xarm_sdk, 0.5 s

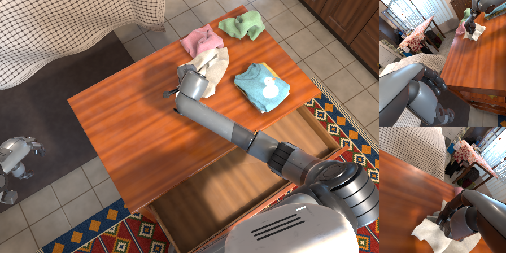R 636 -178 817, 0 -1 -100, 94 -34 0, 0, tips 15 51 119, 24 54 123, 6 56 124, -13 52 121. L 542 340 1017, 1 0 -100, -72 70 -1, 40, tips 17 -19 123, 26 -75 125, 6 -75 125, -15 -76 121. Base. Camera 143 74 1834, 32 -17 -93, -50 -87 -1
right.set_servo_cartesian([635.8, -177.9, 816.6, 179.9, 0.5, 70.3])
right.set_gripper_position(0)
right.move_thumb(14.9, 51.2, 119.1)
right.move_index(24.2, 54.3, 123.3)
right.move_middle(5.6, 56.1, 124.2)
right.move_ring(-13.0, 51.6, 121.2)
left.set_servo_cartesian([541.8, 340.4, 1017.1, -179.5, 0.4, -134.3])
left.set_gripper_position(350)
left.move_thumb(16.7, -19.0, 123.3)
left.move_index(26.1, -74.7, 124.6)
left.move_middle(5.6, -75.4, 124.8)
left.move_ring(-15.1, -75.7, 121.4)
base.move(0.0, 0.0, 0.0)

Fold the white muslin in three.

right.set_servo_cartesian([637.8, -166.0, 848.5, 180.2, 0.4, 73.1])
right.move_thumb(21.0, 69.8, 108.8)
right.move_index(23.2, 39.3, 116.4)
right.move_middle(5.6, 47.4, 119.8)
right.move_ring(-13.1, 51.5, 121.2)
left.set_servo_cartesian([541.8, 340.4, 1017.0, -179.5, 0.4, -134.3])
left.set_gripper_position(351)
left.move_thumb(16.9, -19.3, 123.3)
left.move_index(25.9, -74.8, 124.6)
left.move_ring(-15.0, -75.2, 121.4)
